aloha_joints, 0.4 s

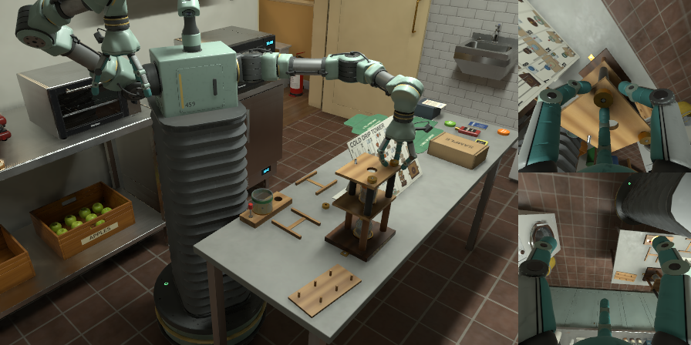R joints -29 134 68 100 -97 136 91, 363 -267 607, 0 0 -100, 0 100 0, 142, tips 0 -82 147, 71 41 147, -71 41 147. L joints 98 56 -100 59 -119 108 -16, 554 515 301, 0 0 -100, 97 26 0, 47, tips 0 32 147, 27 -15 147, -27 -16 147. Torso joints 486. Base. Camera 1543 -372 1001, -80 33 -51, 38 92 -1
[1.715, 0.970, -1.748, 1.037, -2.076, 1.891, -0.284, 0.33, 0.000, 0.032, 0.147, 0.027, -0.015, 0.147, -0.027, -0.016, 0.147, -0.507, 2.333, 1.190, 1.749, -1.692, 2.373, 1.597, 1.00, 0.000, -0.082, 0.147, 0.071, 0.041, 0.147, -0.071, 0.041, 0.147, 0.486, 0.000, 0.000, 0.000]

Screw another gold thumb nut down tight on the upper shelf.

[1.665, 0.972, -1.645, 1.036, -2.162, 1.946, 0.690, 0.33, 0.000, 0.032, 0.147, 0.027, -0.015, 0.146, -0.027, -0.016, 0.147, -0.507, 2.333, 1.190, 1.750, -1.692, 2.373, 1.597, 1.00, 0.000, -0.082, 0.147, 0.071, 0.041, 0.147, -0.071, 0.041, 0.147, 0.486, 0.000, 0.000, 0.000]
